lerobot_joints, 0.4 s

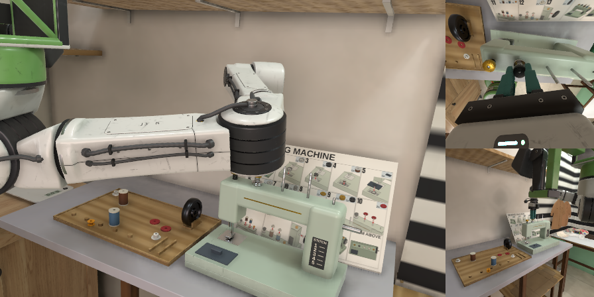R joints 57 95 -79 101 97 -100 -159, 862 -134 255, 0 0 -100, 41 -91 0, 24. Torso joints 416. Base. Camera 126 -556 540, 78 57 -27, 60 -79 6
{"j1.pos": 57.2, "j2.pos": 95.1, "j3.pos": -78.7, "j4.pos": 101.2, "j5.pos": 97.1, "j6.pos": -100.0, "j7.pos": -159.3, "grip.pos": 26, "t1.pos": 416.2, "forward.pos": 0.0, "left.pos": 0.0, "turn_left.pos": 0.0}

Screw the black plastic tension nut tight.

{"j1.pos": 57.6, "j2.pos": 96.8, "j3.pos": -80.4, "j4.pos": 101.1, "j5.pos": 98.5, "j6.pos": -97.8, "j7.pos": -119.9, "grip.pos": 17, "t1.pos": 416.8, "forward.pos": 0.0, "left.pos": 0.0, "turn_left.pos": 0.0}
